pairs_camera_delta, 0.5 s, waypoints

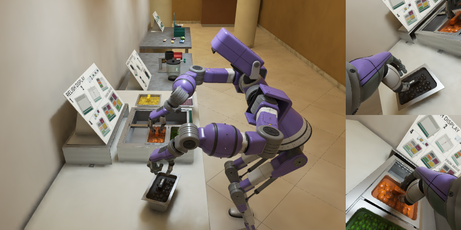R -81 81 1293, -4 87 49, -100 -5 0, 11, tips 16 33 124, 24 59 125, 6 59 126, -10 44 56. L -41 218 982, 0 87 50, 95 15 -27, 29, tips 15 -25 124, 24 -69 125, 6 -68 126, -10 -40 66. Base. Camera 817, 0 -87 -49

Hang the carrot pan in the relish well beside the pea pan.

R: position x=+2 y=+0 z=+0 rotation rx=-0.1 ry=+0.7 rz=-1.1 grip=-11 thumb thumb_x=+2 thumb_y=+21 thumb_z=-8 index index_x=-2 index_y=-10 index_z=-4 middle middle_x=+0 middle_y=-10 middle_z=-5 ring ring_x=+0 ring_y=+0 ring_z=+0 | L: position x=+1 y=-1 z=+0 rotation rx=-0.4 ry=+0.1 rz=-0.1 grip=-1 thumb thumb_x=+0 thumb_y=+0 thumb_z=+0 index index_x=+0 index_y=+0 index_z=+0 middle middle_x=+0 middle_y=+0 middle_z=+0 ring ring_x=+0 ring_y=+1 ring_z=-1 | base forward=-1 left=+1 turn_left=+0.0
